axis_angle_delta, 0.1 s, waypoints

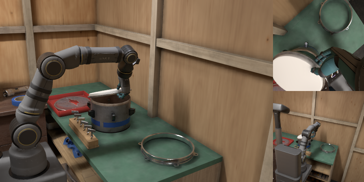R 494 70 204, -1 83 -56, 1 -56 -83, 15, tips 13 22 104, 21 50 105, 5 50 105. Base. Camera -92 -998 618, 51 80 -32, 85 -53 2

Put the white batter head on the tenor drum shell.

position: 0.0 -1.1 -1.5; rotation: 0.84 0.17 -0.51 0.9; gripper: 0.1; thumb: 0.4 2.8 -1.1; index: -0.3 -1.3 -0.5; middle: 0.0 -0.9 -0.4
base: 0.0 -0.1 0.0
